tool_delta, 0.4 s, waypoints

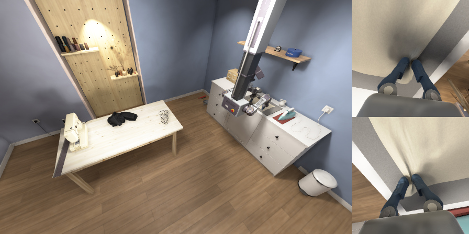R 1319 1275 1587, 0 100 0, 92 0 39, 8. L 1225 1275 1784, 0 100 0, -84 0 -54, 6. Base. Camera 1303, 0 68 74, 100 0 0

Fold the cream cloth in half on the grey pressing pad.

R500507502500501500497 L500494502500500500494 B500500500
